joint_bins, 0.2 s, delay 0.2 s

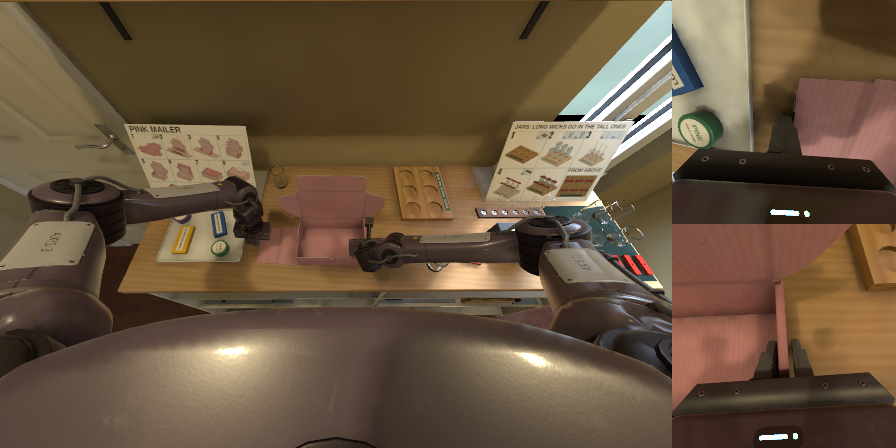R joints 53 33 -109 94 -13 -61 114, 466 -104 30, 60 -7 -79, 0 -100 9, 20. L joints 69 37 -112 73 -58 -16 128, 468 294 14, 0 19 -98, -1 -98 -19, 0. Torso joints 929. Base. Head 0 60. Camera 117 0 763, 50 0 -87, 0 -100 0

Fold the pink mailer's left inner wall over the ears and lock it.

128 128 128 128 128 128 128 46 128 128 129 129 127 127 129 0 128 128 128 128 128 128
